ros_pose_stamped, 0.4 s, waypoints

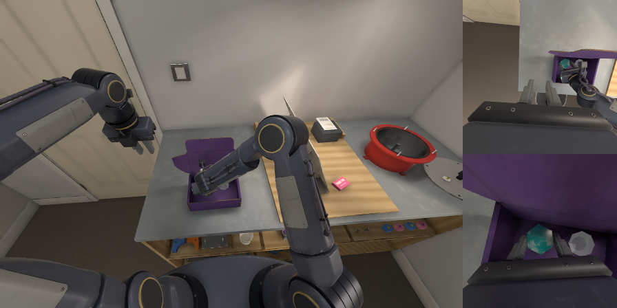R 478 81 22, 45 12 -88, 28 -96 1, 54. L 440 233 328, 17 0 -99, 0 -100 0, 24. Base. Head -4 48. Camera 51 -5 717, 67 -5 -74, -8 -100 0
right_pose: {position: {x: 0.4777, y: 0.0815, z: 0.0218}, orientation: {x: -0.961, y: -0.137, z: -0.240, w: 0.031}}
right_gripper: {position: 0.0544}
left_pose: {position: {x: 0.4403, y: 0.2328, z: 0.3275}, orientation: {x: 0.996, y: 0.001, z: 0.085, w: 0.001}}
left_gripper: {position: 0.0240}
base: {forward: 0.0000, left: 0.0000, turn_left: 0.000}
head: {pan: -0.077, tilt: 0.836}

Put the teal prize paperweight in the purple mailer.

right_pose: {position: {x: 0.4776, y: 0.0810, z: 0.0220}, orientation: {x: -0.961, y: -0.136, z: -0.240, w: 0.034}}
right_gripper: {position: 0.0664}
left_pose: {position: {x: 0.4406, y: 0.2328, z: 0.3275}, orientation: {x: 0.996, y: 0.001, z: 0.085, w: 0.001}}
base: {forward: 0.0000, left: -0.0001, turn_left: 0.000}
